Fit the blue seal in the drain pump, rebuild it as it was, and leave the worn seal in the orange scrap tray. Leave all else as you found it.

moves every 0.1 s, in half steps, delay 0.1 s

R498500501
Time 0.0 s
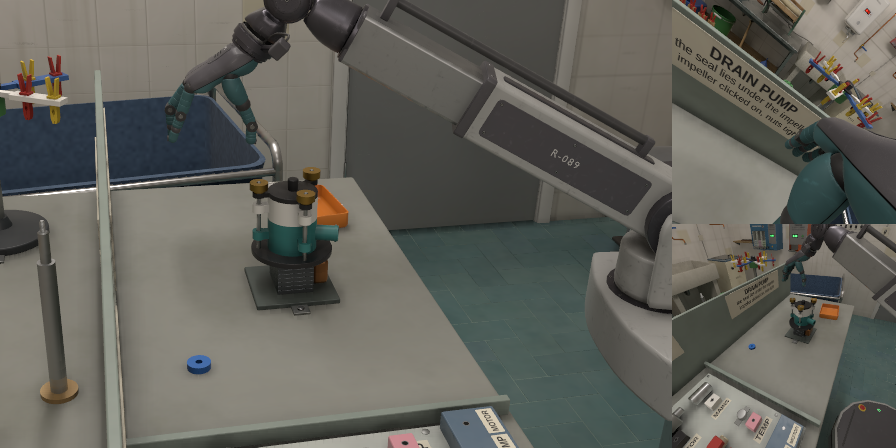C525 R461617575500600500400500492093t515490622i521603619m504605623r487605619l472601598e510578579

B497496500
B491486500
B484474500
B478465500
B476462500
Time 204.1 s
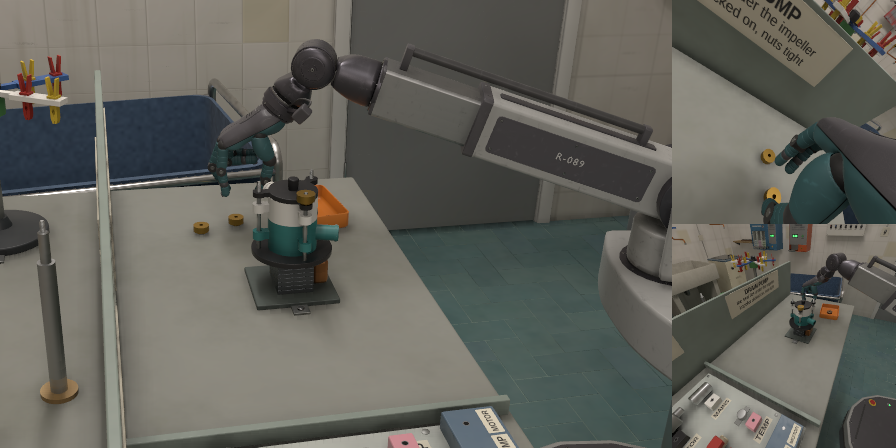C525 R470649600501600500400501502038t515521622i524574623m506574623r491532578l482532570e521604601

R489538522501508502500
R495520507
R496506502500502500500
hold
R500500500
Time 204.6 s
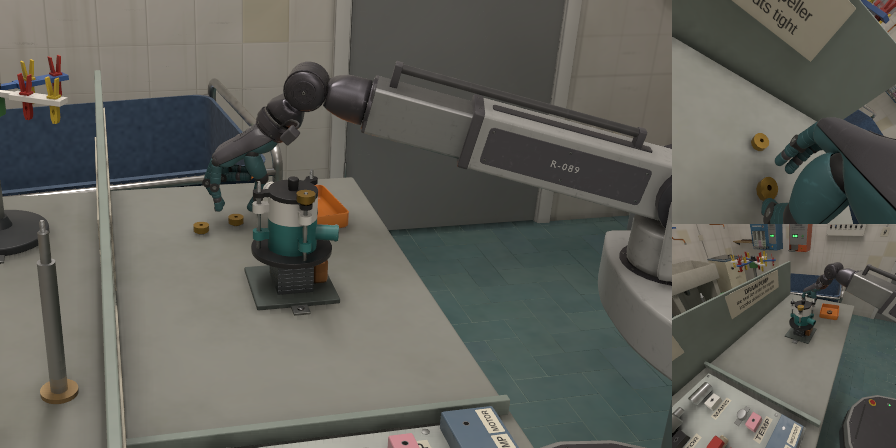C525 R467657605500600500400500508038t515521622i524574623m506574623r491532578l482532570e519612604

hold
hold
hold
R500500500
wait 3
R499514498
R499528498t500503500i500495500m500498500
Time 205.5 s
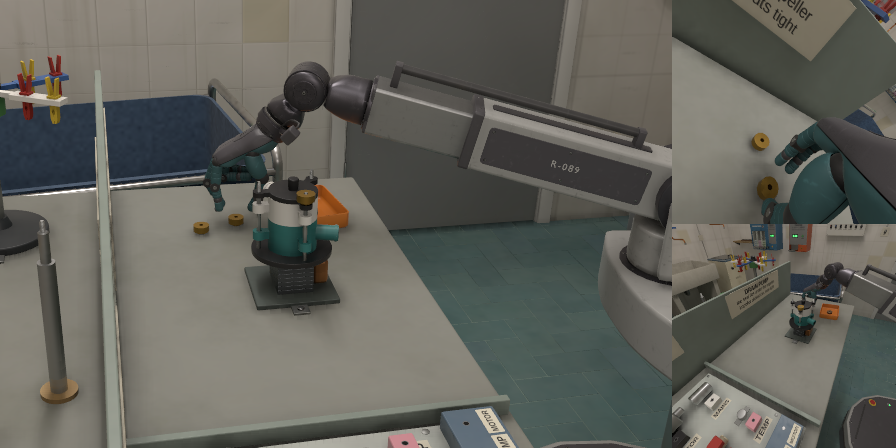C525 R467657605500600500400500508038t515521622i524574623m506574623r491532578l482532570e519612604

R500530500t500506500i500492500m500494500
R499524503t500509500i500492500m500491500
R498512501t500511500i500492500m500489500
Rt500504500i500494499m500494500
Ri500494499
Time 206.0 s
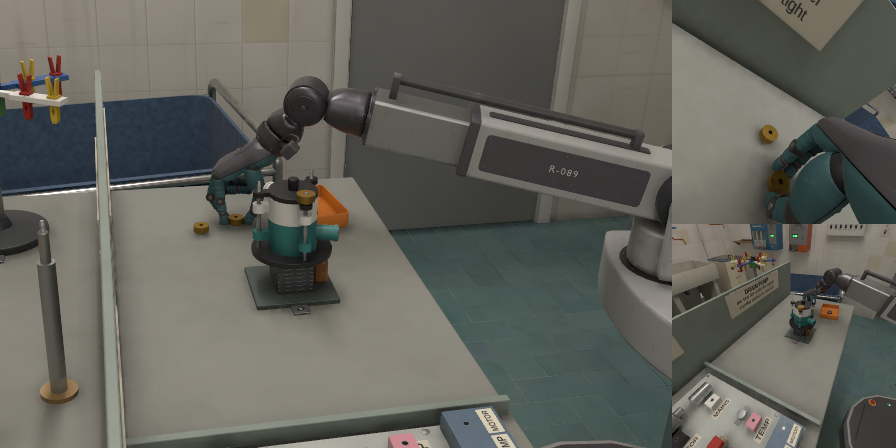C525 R467663605500600500400500508021t515529622i524565623m506566623r491532578l482532570e519617604

Rt500504499i500498500m500497499
Rt501512496i499496499m500494497r500499497l501500498
Rt502519493i498493498m500491496r500499496l502499496
Rt502517494r500499496
Ri499492498r500499496l502499496
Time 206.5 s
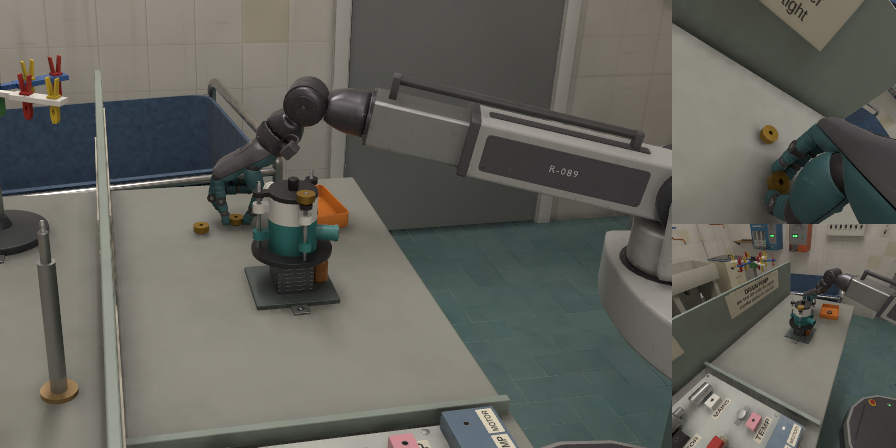C525 R467663605500600500400500508017t515531622i524563623m507564623r491531576l482532568e519617604

Rr500499496l501499496
Rr500499496
Rr500499496l501499496
R500498500r500499496l501500496
R504484495500502500500
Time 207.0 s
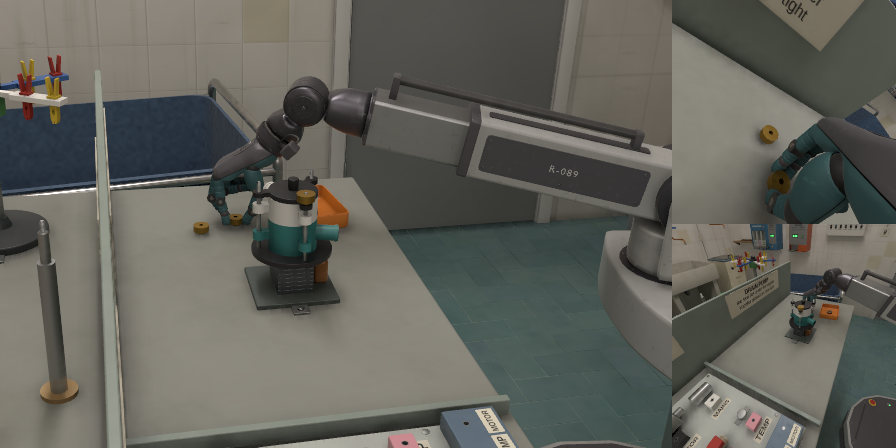C525 R467663605500600500400500508017t516531622i524562623m507564623r492529572l483530562e519617604

R509466488500506500500r500499496l500500498
R520448473500512500500r500499496l500500498
R530434459502516499500
R539424447502518499500t501518493i498492498m499490496r500500496l500501499
R543422440500518500500
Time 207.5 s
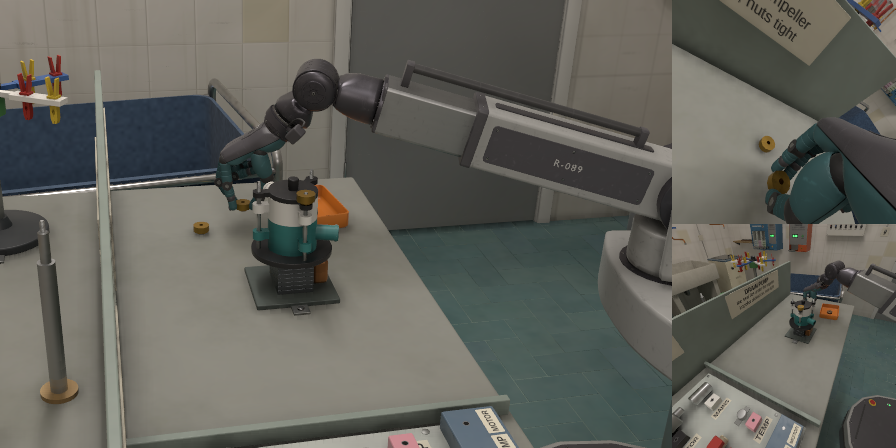C525 R471652599500600500401500516017t516531622i524562623m507564623r492528567l483530557e523608597

R543422438499518498500
R545424437499520498500i499491498m499489496r500501498
R547426436500520500500
R546428434500520500500
R548430433499520498500
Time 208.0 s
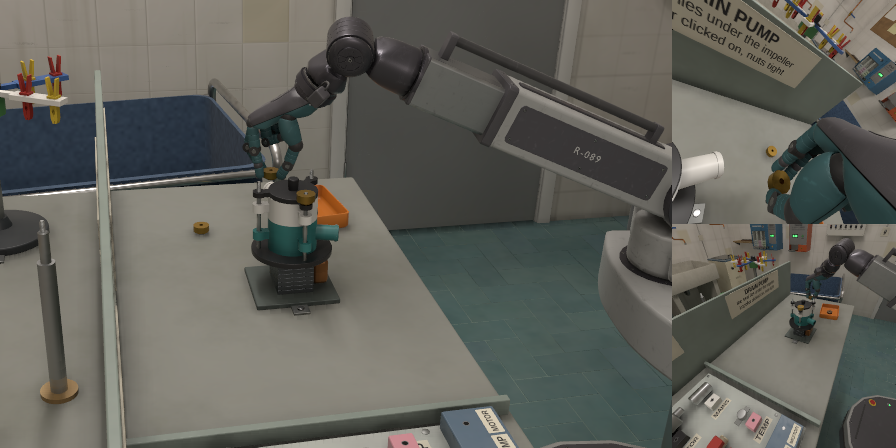C525 R484632582499600500406499533017t515531622i524562623m506564623r492529565l483531557e534591579

R548436433499518498500
R544452439499516498500
R536470449499512498500
R522494465499510498500
R512512480499506498500
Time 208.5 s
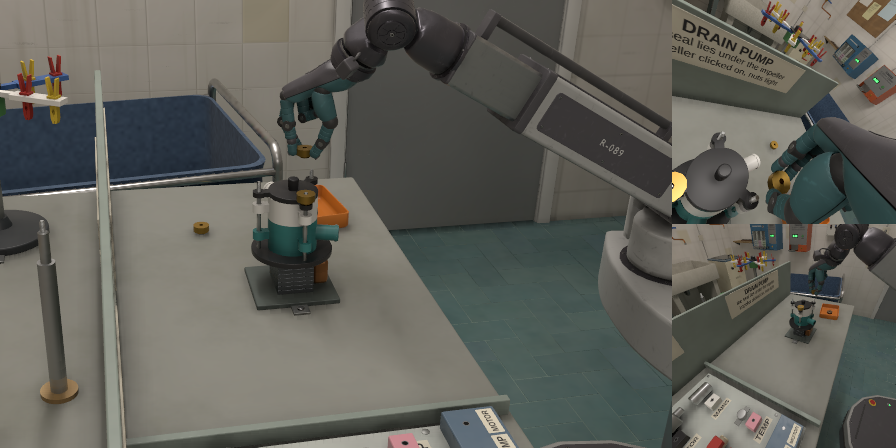C525 R496617566499600500412499548016t515531622i524562623m506564623r492529565l483531557e543579561

hold
R500504500
hold
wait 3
R496502502
hold
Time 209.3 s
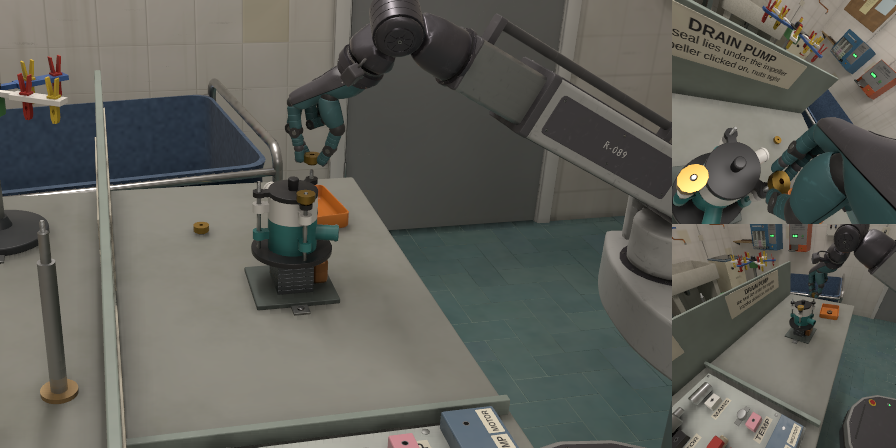C525 R498618563500600500414500550016t515531622i524562623m506564623r492529565l483531557e545580559

hold
hold
R498504501
R498508501
R498512501
R499514503
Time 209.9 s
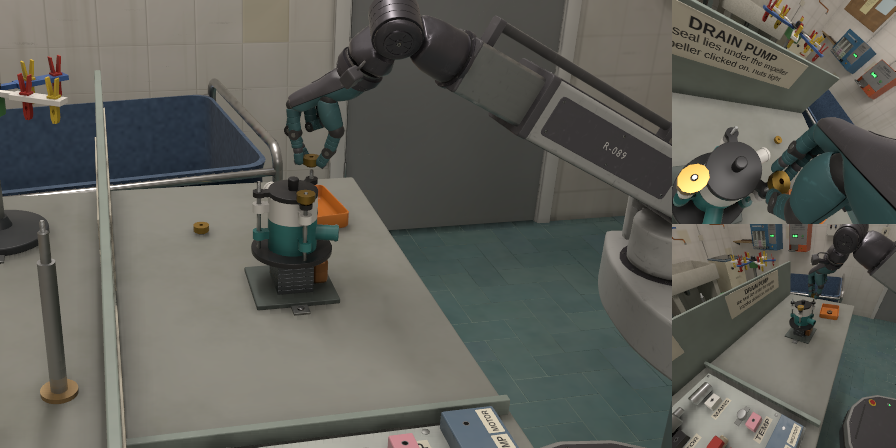C525 R498620563500600500414500550016t515531622i524562623m506564623r492529565l483531557e544581559

R499516503
R498516501t501513496i498493499m500492497
R498510501t500504499i499498500m500497499
R498504501t500499500i500501500m500501500r500499500
Rr500499500
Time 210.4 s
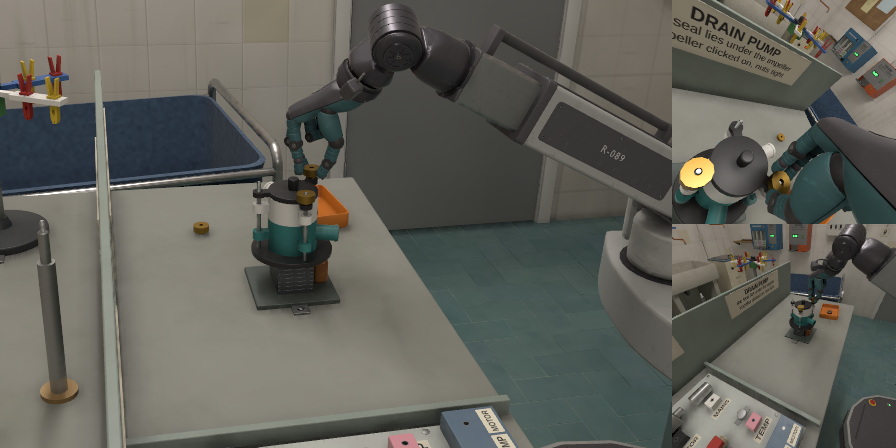C525 R498623563500600500414500550017t515530622i524562623m506564623r492529565l483531557e545584559

Ri501501500m500501500r500500499
Rt500500499i500501500m500501500r500501500
Rt500498500i500503500m500503500
Rt500495500i500506500m500506500r500500503l500500504
Rm500504500r500500503
Rt500498500i500504500r500499506l500500509
Ri499502500r499502508l500500505
Rl500501508
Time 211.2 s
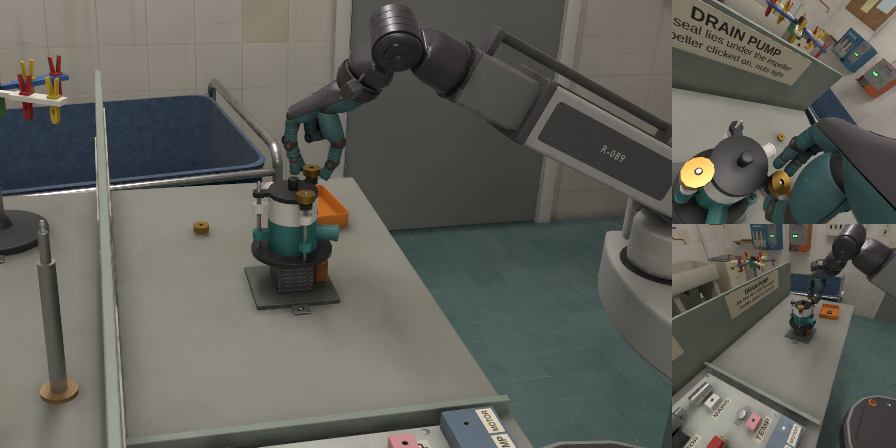C525 R498623563500600500414500550030t515525622i524569623m506570623r492529569l483531561e545584559

Rr499502505l500501506
R497498499l500501505
R497500479500502500500r500501502
R500502466l500501502
R521504509
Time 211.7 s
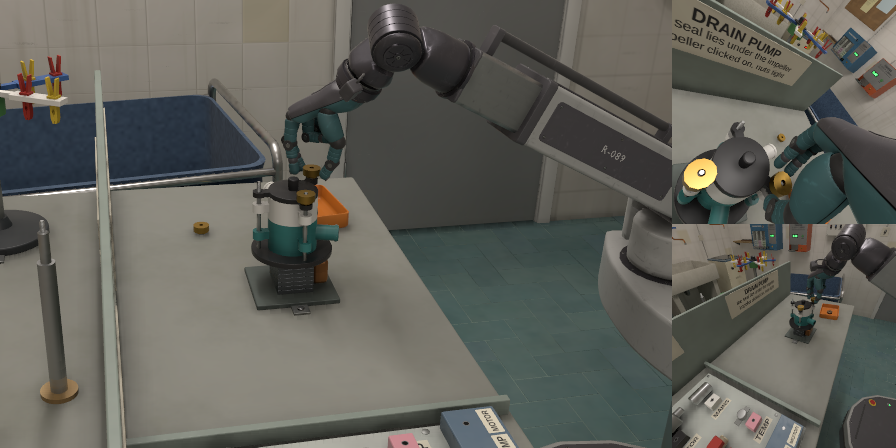C525 R498623561500600500414500551030t515525622i523570623m506570623r491531578l482532569e545584557

R538502561m500497499
R515500569m500494498
R478500539i499495499
R450500479m500499500
R447500433m500501500
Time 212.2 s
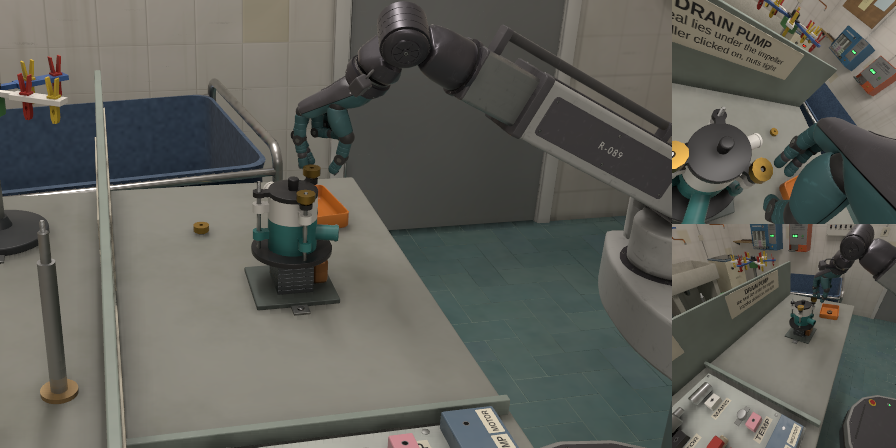C525 R500624569500600500414500551030t515525622i524570623m506570623r491532579l482532570e547585564

R482500434
R521502468t505506499
R548500526t501502500
R550500571
R516500571m499495499
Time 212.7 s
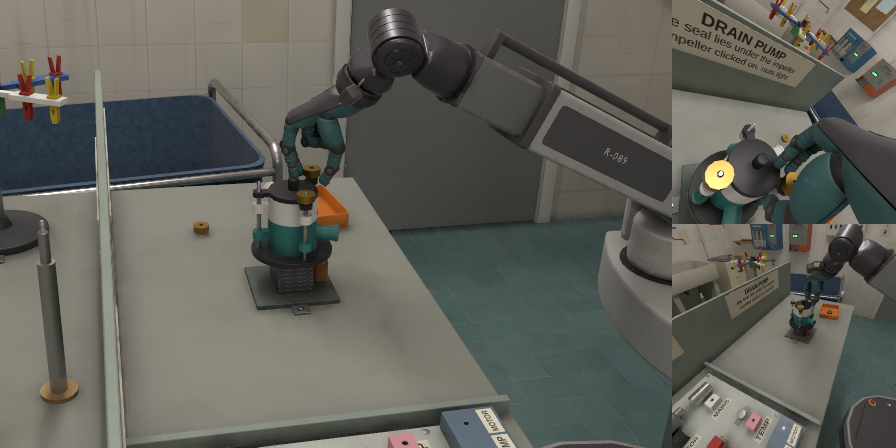C525 R499624560500600500414500551032t515525622i523570623m507575624r491532579l482532570e546584556

R478500539i499495500
R450500479m500499500
R447500433
R481500433
R520502466t505506499
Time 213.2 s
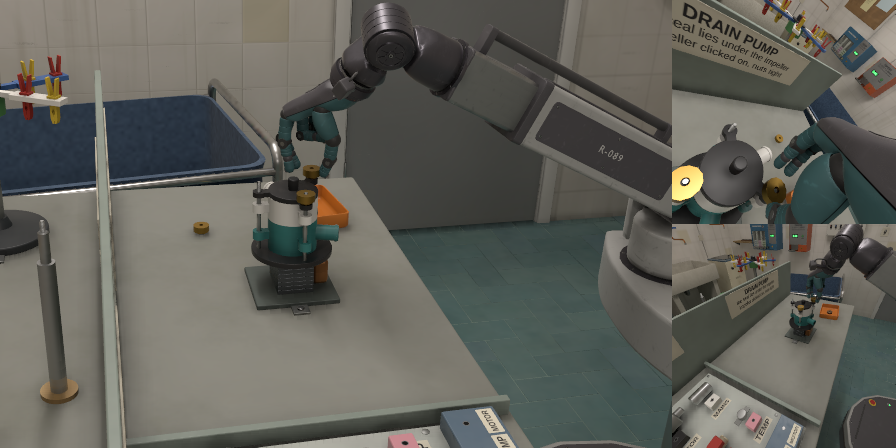C525 R495623562500600500414500551035t511520623i524570623m506570623r491532579l482532570e541584558

R548500526
R550500571t501500500
R516502571
R476500540t500499500
R450500479
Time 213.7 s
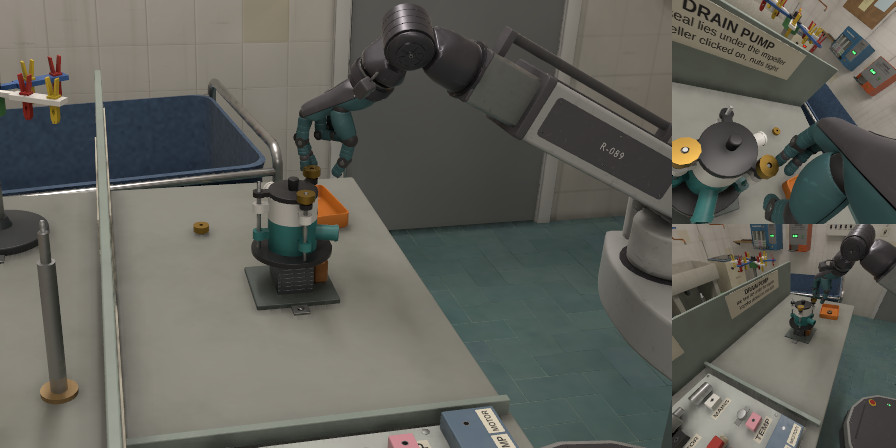C525 R502624568500600500414500551030t515525622i524571623m507571623r491532579l482532570e549585563

R449500432
R482502434
R520502466t504506500
R548500526t501502500
R550500571t500501500
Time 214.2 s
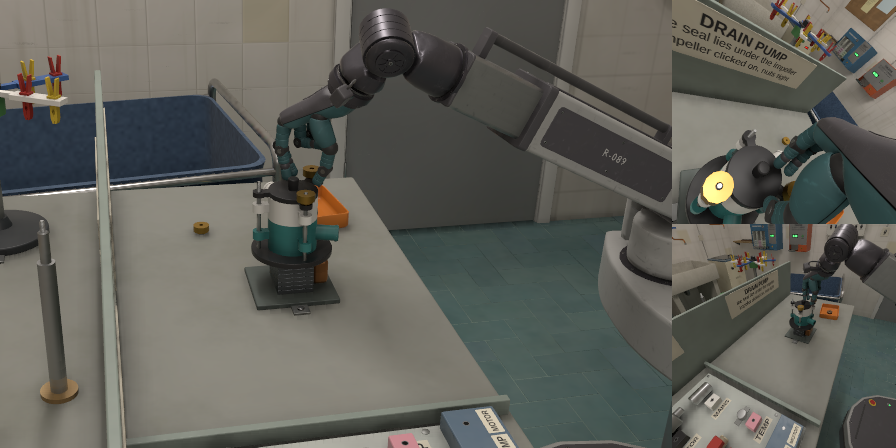C525 R496624558500600500414500551030t515524622i524570623m507570623r491532579l482532570e543584554

R516502571
R477500538
R450500479
R447500433
R482500434
